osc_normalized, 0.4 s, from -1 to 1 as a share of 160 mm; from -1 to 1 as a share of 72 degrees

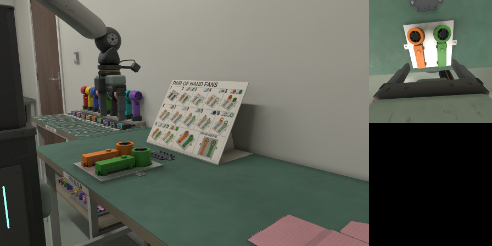R -9 -330 173, 0 0 -100, -100 0 0, 110. Base. Camera -834 82 304, 75 -64 -18, -65 -76 -1

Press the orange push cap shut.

done
